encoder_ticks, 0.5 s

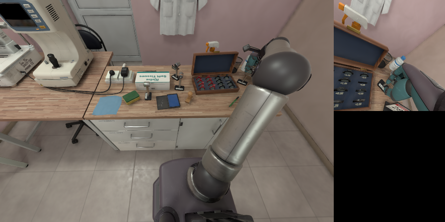R joints 35 36 -4 66 21 38 -27, 626 -371 156, 9 -3 -100, 92 -38 9, 1, tips 15 35 125, 16 59 126, 7 43 74, -10 41 65, -22 40 59. Torso joints 481. Base. Head -3 54. Camera 15 149 606, 58 -3 -81, -5 -100 0
2449,2463,2004,2799,2285,2478,1743,1,15,35,125,16,59,126,7,43,74,-10,41,65,-22,40,59,481,0,0,2048,2014,2667

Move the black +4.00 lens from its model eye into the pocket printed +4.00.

2350,2566,1818,2606,2196,2563,2083,1,15,35,125,16,59,126,7,44,74,-10,40,66,-21,39,60,481,0,0,2048,2014,2667
